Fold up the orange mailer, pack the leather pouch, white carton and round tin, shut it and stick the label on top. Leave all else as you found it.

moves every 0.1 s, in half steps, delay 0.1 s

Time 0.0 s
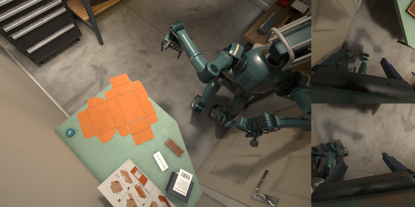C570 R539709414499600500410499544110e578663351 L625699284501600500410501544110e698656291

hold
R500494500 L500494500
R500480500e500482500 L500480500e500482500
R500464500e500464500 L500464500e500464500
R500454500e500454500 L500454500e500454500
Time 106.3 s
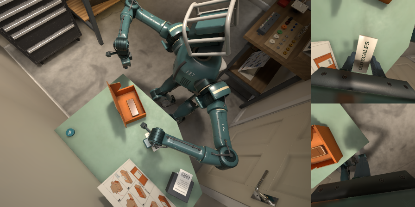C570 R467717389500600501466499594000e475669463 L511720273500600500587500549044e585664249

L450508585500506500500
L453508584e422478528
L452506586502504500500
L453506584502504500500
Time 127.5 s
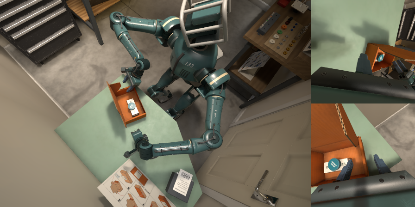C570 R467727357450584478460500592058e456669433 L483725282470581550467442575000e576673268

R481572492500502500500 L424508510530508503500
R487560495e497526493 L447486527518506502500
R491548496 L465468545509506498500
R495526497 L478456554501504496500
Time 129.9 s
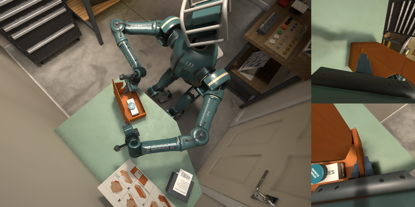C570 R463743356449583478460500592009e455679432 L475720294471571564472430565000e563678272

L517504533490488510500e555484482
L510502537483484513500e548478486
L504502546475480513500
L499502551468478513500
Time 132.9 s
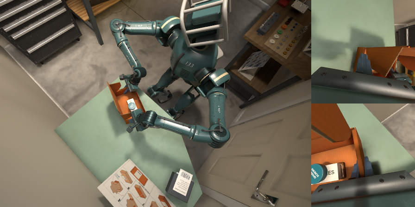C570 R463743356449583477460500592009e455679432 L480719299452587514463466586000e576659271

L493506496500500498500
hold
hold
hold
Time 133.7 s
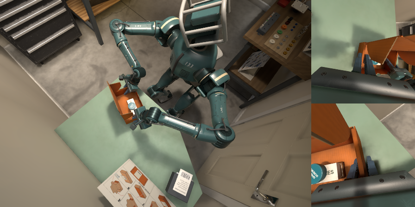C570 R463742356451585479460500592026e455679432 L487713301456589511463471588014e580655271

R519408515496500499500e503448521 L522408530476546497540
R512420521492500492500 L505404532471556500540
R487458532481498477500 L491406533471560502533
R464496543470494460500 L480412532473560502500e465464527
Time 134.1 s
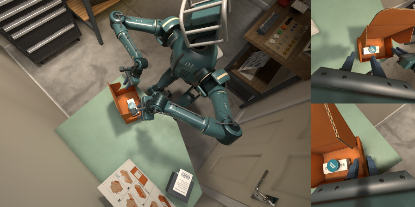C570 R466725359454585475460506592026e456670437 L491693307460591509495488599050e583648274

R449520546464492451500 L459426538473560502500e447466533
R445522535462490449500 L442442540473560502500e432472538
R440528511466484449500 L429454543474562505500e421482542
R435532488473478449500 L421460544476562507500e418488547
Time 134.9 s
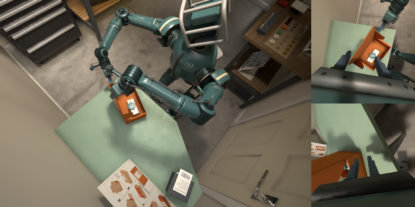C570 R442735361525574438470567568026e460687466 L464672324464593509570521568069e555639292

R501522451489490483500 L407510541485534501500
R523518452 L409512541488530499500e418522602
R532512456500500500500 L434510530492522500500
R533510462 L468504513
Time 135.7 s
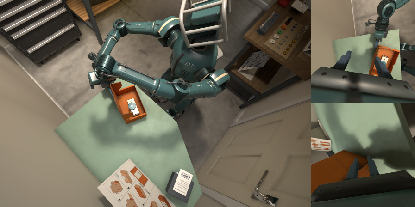C570 R447740347537567435473574562026e457695450 L444674333466594509585527545069e533645315

hold
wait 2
L504498501
hold
hold
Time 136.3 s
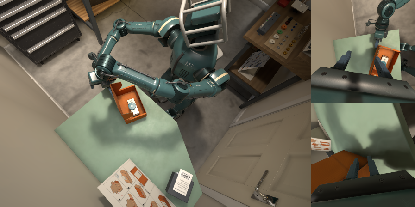C570 R447740347537567435473574562026e457695451 L444674333466594509585527545069e533645315

hold
R500500498 L500510500
R503500497 L500520502500502500500
L500522502
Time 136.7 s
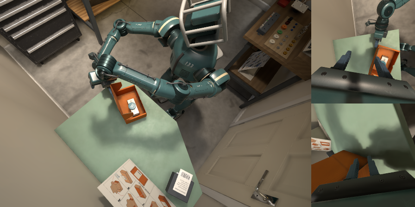C570 R447740347537567435473574562026e457695450 L444675334466594509585527544069e533645314

L505516505
L533510516499500496500
L563512530500502490500
L578526538502504482500e531486464
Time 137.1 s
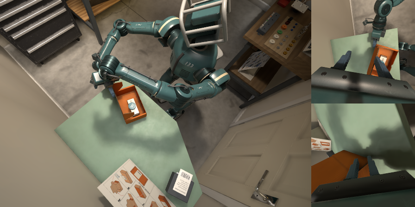C570 R447740346537567435473574562026e457695450 L448677336468594509586525544069e535645311

L576540537505506477500e520496474
L568558534505506468500
L561574530504506466500
L552596526504506464500
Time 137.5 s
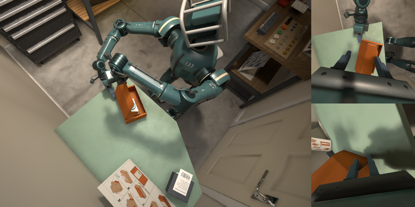C570 R447740346537567435473574561026e457695450 L464684343486598513591507541070e539643305

L540608521503506468500e479544491
L529594515501504476500e485536495
L522570511499502485500
L511560507497500495500
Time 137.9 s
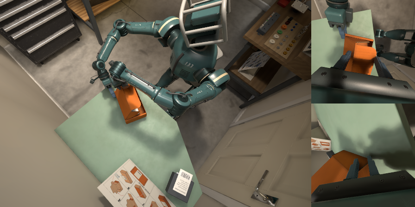C570 R447741346537567435473574562026e457695450 L473702347507599515592487538070e535651304

L503558503495500503500
L498558500492498506500
L497556497490498510500
L495552497488500516500e504500493
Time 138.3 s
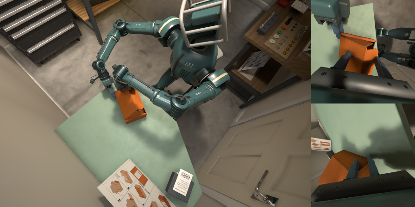C570 R447740346537567435473574562026e457695450 L474713348506599511591490539070e535655302

L495546497487500520500e508492492
L497538497487498522500
L497530497489498522500
L502526498491498523500
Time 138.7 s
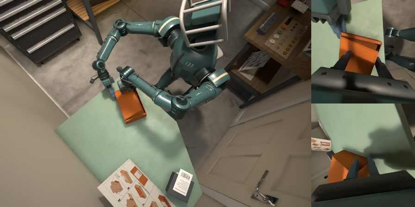C570 R447740346537567435473574562026e457695450 L474721348492600502591506540070e536654301

L506522501491498523500
L510520502491498521500
L511516505493500513500
L517512506499500494500
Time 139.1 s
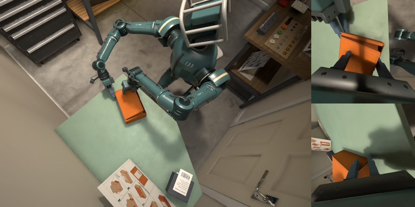C570 R447740346537567435473574562026e457695450 L475725348477597496589522540070e538652299

L521510509505500477500
L522512511512502466500e484522507
L522516511517502463500e482530506
L521518509516502465500
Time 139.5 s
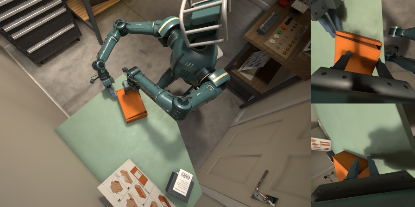C570 R447740346537567435473574562026e457695450 L478726349491600500591508540071e537653300

L519522508513500470500
L513524507512500476500
L509522506
L503512503507500489500
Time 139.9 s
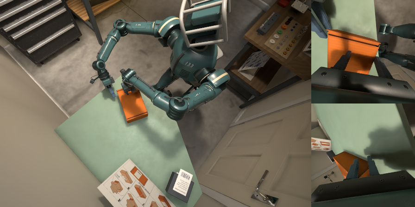C570 R447741346537567435473574562026e457695450 L481729350507600507592491539069e534659300

hold
hold
R490484524500504500508 L502492500503500497471
R483464547502506500500 L506476499500500500500
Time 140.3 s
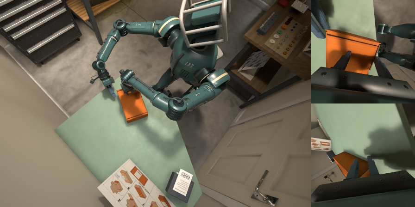C570 R447740347537567435473574562026e457695450 L481729350509599507591489539070e534659301

R487450557513508507500e504454546 L525458489495504511500
R500448547526506514500e500438527 L547452472488506524500
R510446537538506521500 L562468442484498525500e578444446
R515446532546504525500 L563488420483488521500e582456445
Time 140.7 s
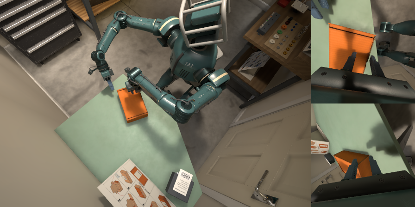C570 R446730357529576442472564571034e458687459 L488721346498600502593501537040e540653296

R521446525547504527500 L562500407484484517500e586470444
R527448516550504525500 L563502401484482517500e590480446
R537456498552502524500 L563504401482482516500e591488451
R541464483549502521500 L563504401482482516500e594494456
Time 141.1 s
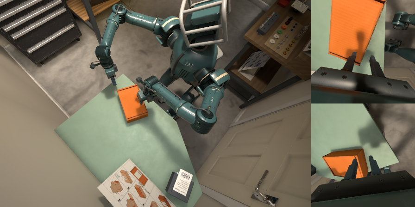C570 R450719362512595472466530589034e457672453 L501721327485598489586518547040e558646284

R528480486532502513500 L563504401482480516500e597502460
R512492494 L563502401482480516500e601510463
L563500403482482516500e604520468
R500502500 L563500401482482516500e609528471
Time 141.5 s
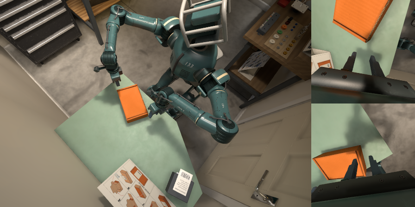C570 R455715360503599491465510593034e457663440 L514721307476594475576535554040e579646275

L566502400482480516500e613554472
L565502402482480516500e618578475
L566502400482480516500e622598484
L566500400482482516500e627600502
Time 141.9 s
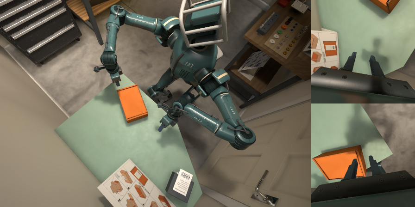C570 R455716360504599490465510593034e457664440 L527722287469586460563551559040e603657269

L567500400482480514500e621598519
L570500399482480516500
L569500401482480516500
L569500401480480516500
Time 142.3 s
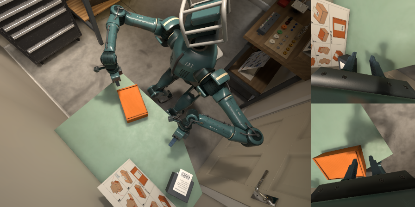C570 R455716360504599490465511593034e457664440 L541722266465576446549564559040e629678273

L567500402480480516500
L569500401482482516500e573564570
L569498401482482516500e561556567
L563498410484482517500e545544557
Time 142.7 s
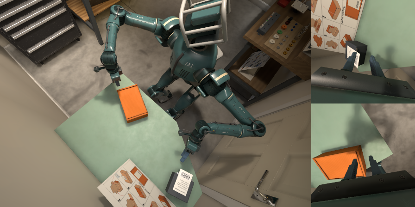C570 R455716360504599490465511593034e457664440 L555722246465564432533577555040e648692286

L541500444490488510500e527528537
L517500479e509510514
hold
hold
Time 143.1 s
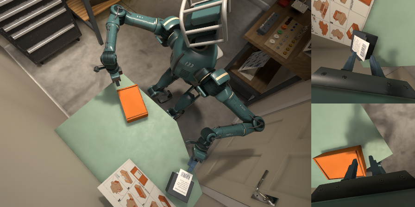C570 R455716360504599490465510593034e457663440 L562722236466558426524582552040e654699294

hold
hold
L498500502
L498500502500500502500
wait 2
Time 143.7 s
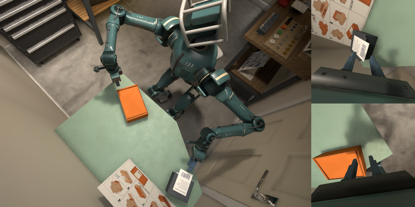C570 R455716360504599490465510593034e457663440 L562722236466557426524582552040e654698294

L498516481
L494532462
L489536457
L487528464e485474476
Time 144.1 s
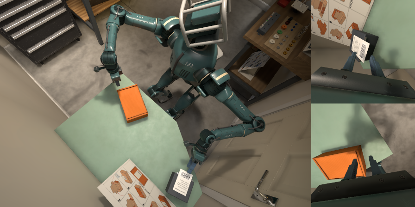C570 R455716360504599490465510593034e457663440 L562725232466557426524582552040e653698293

L490516479
hold
hold
hold
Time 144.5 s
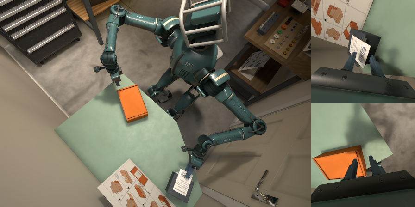C570 R455716360504599490465510593034e457664440 L560729227466557426524582552040e651694289

hold
L500500500500500500460
hold
hold
hold
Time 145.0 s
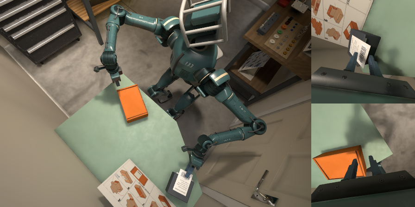C570 R455716360504599490465510593034e457663440 L560729228466557426524582552028e651694289

hold
hold
hold
hold
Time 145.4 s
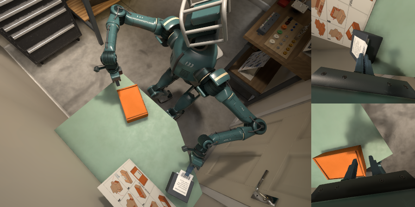C570 R455715360504599490465511593034e457663440 L559726227465555424523584550001e651694289

L503518507
L501506504
L500492502
L498472498
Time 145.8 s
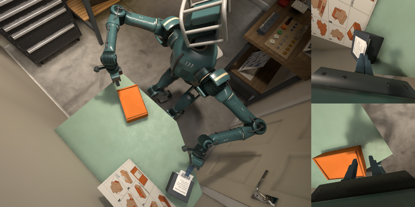C570 R455716360504599490465510593034e457664440 L559726227465555424523584549000e651694289

L496454491
L493442484
L488434479
L485430486
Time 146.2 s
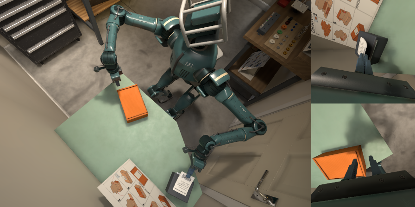C570 R455716360504599490465511593034e457664440 L559718225466557425524582552000e649692287

L477432503500502500500
L454456533500508498500
L431482560500514498500
L419498576502516498500
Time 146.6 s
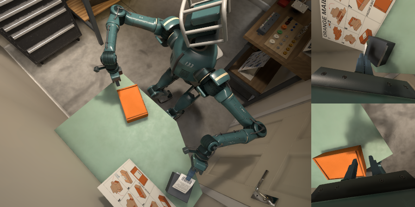C570 R455716360504599490465510593034e457663440 L553705226464557426525582552000e644688283

L418500580502516500500
L418502580502518500500
L417502580500518500500
L418502580500518498500e429456468
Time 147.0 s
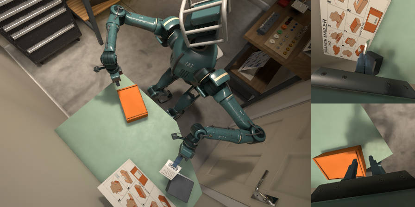C570 R455716360504599490465510593034e457663440 L536705242456558432532581549000e635681276

L421500579502516498500e423448470
L425498579502516500500
L428502584502518500500
L431502587500518500500
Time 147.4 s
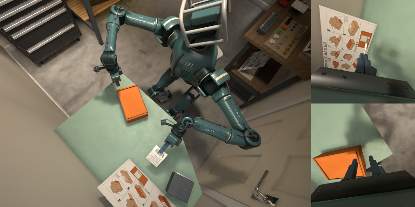C570 R455716360504599490465510593034e457663440 L520705258449559438538581546000e619672269

L435500590500518500500
L440502593500518500500e413462497
L446502596502520500500e417460504
L449504601500520500500
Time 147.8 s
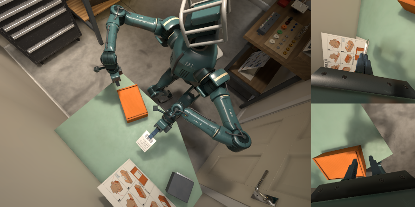C570 R455716360504599490465510593034e457663440 L506705277442559445543581541000e601664267

L452502602500520502500
L456504603500520502500
L458504603500520502500
L460504604500518500500e407478532
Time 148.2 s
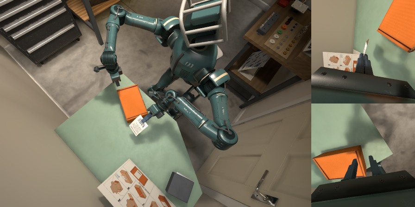C570 R455716359504599490465510593034e457663440 L496706298434559453548581534000e582658269

L460504606500518500500e407478539
L458502605500520502500e410484543
L460504606500520502500e413492548
L460504604500520502500e418494553
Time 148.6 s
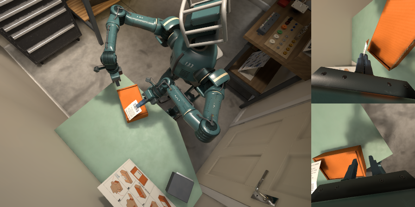C570 R455716360504599490465510593034e457663440 L488707320428558462552581527000e563655277

L464504598500518500500
L476502562500512500500
L490500524
hold
